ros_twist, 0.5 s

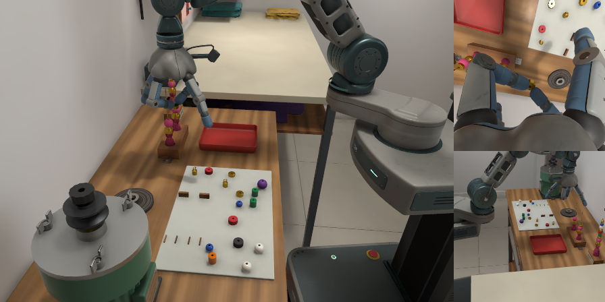R 623 -82 173, 0 0 -100, 66 75 0, 9, tips 0 -13 127, 102 0 154, 0 15 127, -106 0 152. Base. Camera 571 719 555, -8 -84 -53, -100 9 1

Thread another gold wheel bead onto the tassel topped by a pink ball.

twist: {linear: {x: 0.048, y: -0.143, z: 0.046}, angular: {x: 0.01, y: 0.01, z: -0.43}}
gripper: {position: 0.000}
thumb: {thumb_x: 0.000, thumb_y: 0.000, thumb_z: 0.000}
index: {index_x: 0.000, index_y: 0.000, index_z: 0.000}
middle: {middle_x: 0.000, middle_y: 0.000, middle_z: 0.000}
ring: {ring_x: 0.005, ring_y: 0.000, ring_z: 0.001}
cmd_vel: {linear: {x: 0.000, y: 0.000}, angular: {z: 0.000}}
